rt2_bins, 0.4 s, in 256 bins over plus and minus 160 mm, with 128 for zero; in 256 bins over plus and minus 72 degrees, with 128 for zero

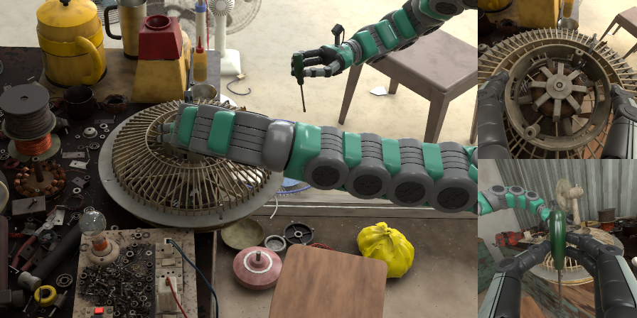R 749 -147 203, 53 84 7, 84 -52 -16, 17, tips 0 -16 145, 12 18 146, -12 18 146. L 931 94 140, 31 -67 -67, -90 -43 2, 126, tips 0 80 142, 12 -73 146, -12 -74 145. Camera 435 1195 1163, 24 -70 -67, -94 -35 3

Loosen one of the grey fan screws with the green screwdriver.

0 116 161 127 127 109 128 251 128 128 128 128 128 128 128 128 128 128 127 128 128 128 128 9 128 127 128 128 128 128 128 127 128
